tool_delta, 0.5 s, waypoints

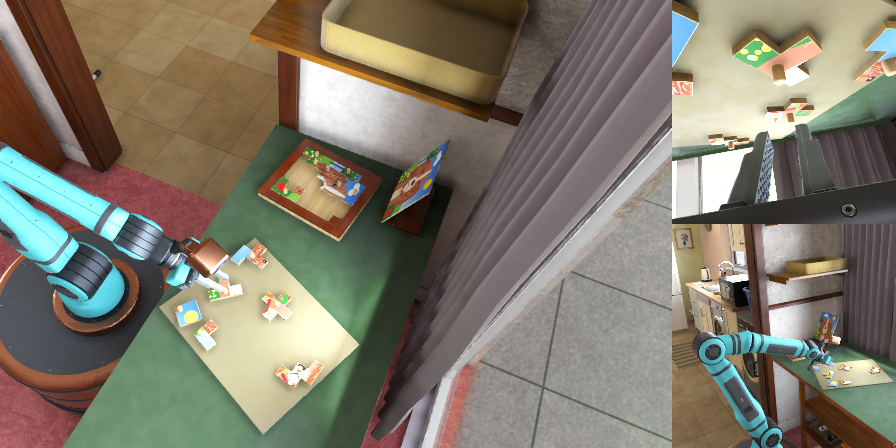R -190 1149 546, 75 65 -15, 20 -1 98, 22. Camera 1239, 7 84 53, 100 -8 0

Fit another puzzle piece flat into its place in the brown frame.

R546390495528500523500
